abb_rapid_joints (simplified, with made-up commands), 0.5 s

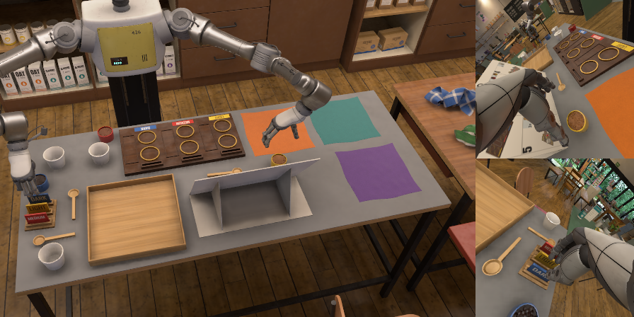R joints 49 77 -40 93 -112 65 -148, 660 -401 931, 0 0 -100, 100 -6 0, 21, tips 15 32 134, 26 69 136, 6 69 135, -11 43 72. L joints 61 62 -25 58 105 -107 -76, 665 490 978, 0 -1 -100, -2 100 -1, 104, tips 9 10 133, 25 -112 135, 6 -113 135, -11 -113 131. Torso joints 645. Base. Camera 1820 -29 2231, -64 20 -74, 26 97 3
T_ROB_R: MoveAbsJ [49.1,77.1,-39.7,93.5,-111.9,64.5,-148.1], v10, fine, tool0;
T_ROB_R: g_MoveTo 21.5;
T_ROB_R: Set_thumb [15.4,31.7,134.5];
T_ROB_R: Set_index [26.0,69.2,135.9];
T_ROB_R: Set_middle [6.4,69.5,135.4];
T_ROB_R: Set_ring [-10.7,43.4,71.6];
T_ROB_L: MoveAbsJ [60.6,61.8,-25.0,57.7,104.6,-107.1,-76.0], v10, fine, tool0;
T_ROB_L: g_MoveTo 103.7;
T_ROB_L: Set_thumb [8.8,9.9,133.1];
T_ROB_L: Set_index [24.9,-112.5,134.8];
T_ROB_L: Set_middle [6.5,-112.6,135.3];
T_ROB_L: Set_ring [-11.4,-113.2,131.3];
Set_torso [644.7];
Set_base [0.0,0.0,0.0];

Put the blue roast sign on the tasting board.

T_ROB_R: MoveAbsJ [48.7,77.1,-39.8,93.4,-112.1,64.1,-148.0], v10, fine, tool0;
T_ROB_R: g_MoveTo 21.0;
T_ROB_R: Set_thumb [15.3,32.2,134.8];
T_ROB_R: Set_middle [6.4,69.7,135.4];
T_ROB_R: Set_ring [-10.7,43.5,72.3];
T_ROB_L: MoveAbsJ [61.3,61.7,-26.8,56.4,104.8,-107.1,-78.3], v20, fine, tool0;
Set_base [0.0,-0.1,0.0];
